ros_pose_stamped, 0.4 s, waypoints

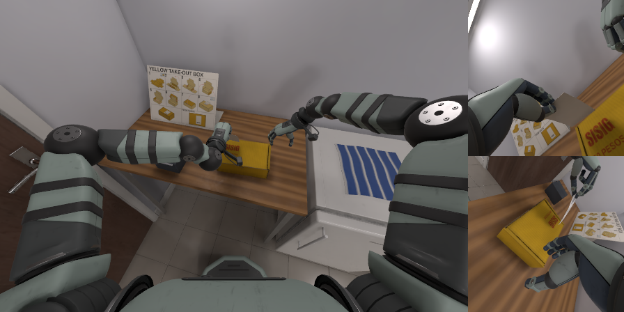R 582 -200 148, 2 -14 -99, 26 96 -13, 63, tips 13 1 105, 18 77 105, 3 78 105, -11 77 102. L 586 24 201, 63 -11 -77, -75 14 -64, 0, tips 13 -35 104, 20 -42 105, 6 -44 104, -9 -36 47. Base. Head 0 52. Camera 131 -1 635, 62 0 -79, 0 -100 0
right_pose: {position: {x: 0.5821, y: -0.2002, z: 0.1477}, orientation: {x: 0.132, y: 0.989, z: -0.070, w: 0.017}}
right_gripper: {position: 0.0631}
right_thumb: {thumb_x: 0.0126, thumb_y: 0.0015, thumb_z: 0.1047}
right_index: {index_x: 0.0176, index_y: 0.0768, index_z: 0.1054}
right_middle: {middle_x: 0.0034, middle_y: 0.0776, middle_z: 0.1053}
right_ring: {ring_x: -0.0105, ring_y: 0.0772, ring_z: 0.1024}
left_pose: {position: {x: 0.5858, y: 0.0241, z: 0.2011}, orientation: {x: -0.602, y: 0.722, z: -0.258, w: 0.222}}
left_gripper: {position: 0.0000}
left_thumb: {thumb_x: 0.0127, thumb_y: -0.0349, thumb_z: 0.1035}
left_index: {index_x: 0.0201, index_y: -0.0424, index_z: 0.1045}
left_middle: {middle_x: 0.0056, middle_y: -0.0442, middle_z: 0.1041}
left_ring: {ring_x: -0.0086, ring_y: -0.0361, ring_z: 0.0472}
base: {forward: 0.0000, left: 0.0000, turn_left: 0.000}
head: {pan: -0.001, tilt: 0.900}

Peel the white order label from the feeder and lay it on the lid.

right_pose: {position: {x: 0.5823, y: -0.2010, z: 0.1474}, orientation: {x: 0.132, y: 0.989, z: -0.069, w: 0.017}}
right_gripper: {position: 0.0632}
right_thumb: {thumb_x: 0.0127, thumb_y: 0.0014, thumb_z: 0.1047}
right_index: {index_x: 0.0176, index_y: 0.0773, index_z: 0.1054}
right_middle: {middle_x: 0.0034, middle_y: 0.0777, middle_z: 0.1055}
right_ring: {ring_x: -0.0105, ring_y: 0.0773, ring_z: 0.1025}
left_pose: {position: {x: 0.6023, y: -0.0538, z: 0.1959}, orientation: {x: -0.613, y: 0.714, z: -0.255, w: 0.225}}
left_thumb: {thumb_x: 0.0145, thumb_y: -0.0477, thumb_z: 0.0985}
left_index: {index_x: 0.0179, index_y: -0.0353, index_z: 0.1013}
left_middle: {middle_x: 0.0046, middle_y: -0.0389, middle_z: 0.1016}
left_ring: {ring_x: -0.0086, ring_y: -0.0359, ring_z: 0.0478}
head: {pan: -0.002, tilt: 0.897}
